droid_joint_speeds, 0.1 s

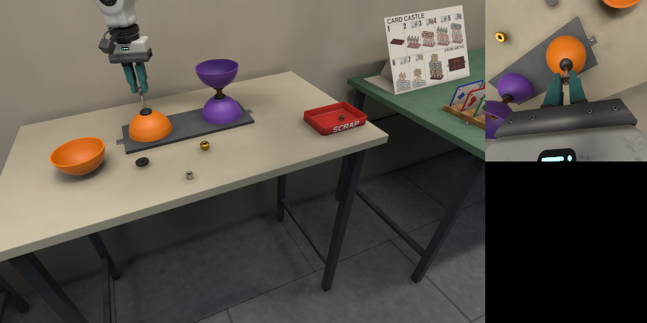R joints 1 76 -88 63 -104 85 -98, 822 333 150, 0 0 -100, 35 94 1, 17. Torso joints 547. Base. Camera 20 346 461, 74 -27 -61, -38 -93 -5

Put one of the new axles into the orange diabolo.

[0.00, -0.02, -0.01, -0.02, -0.01, -0.03, -0.01, 1.00, 0.000, 0.000, 0.000, 0.00]
